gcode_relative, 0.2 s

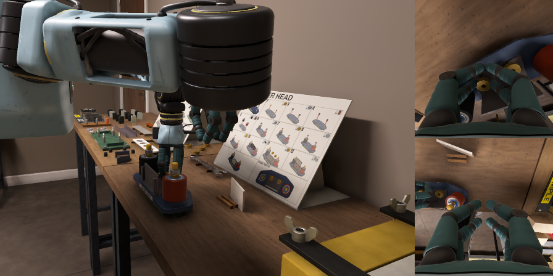R 364 -199 205, 0 0 -100, 5 -100 0, 6, tips 19 -11 131, 19 11 131, -19 11 131, -19 -11 131. L 365 21 58, 0 0 -100, -51 -86 0, 1, tips 19 11 128, 19 -6 127, -19 -19 130, -19 18 130. Base. Camera 62 -745 334, 46 86 -21, 88 -47 3

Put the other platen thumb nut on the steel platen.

T1 G91 G1 X0.0 Y0.0 Z0.0 A0.0 B0.0 C0.0 S6.8
T2 G91 G1 X0.0 Y0.0 Z0.0 A0.0 B0.0 C0.0 S0.0
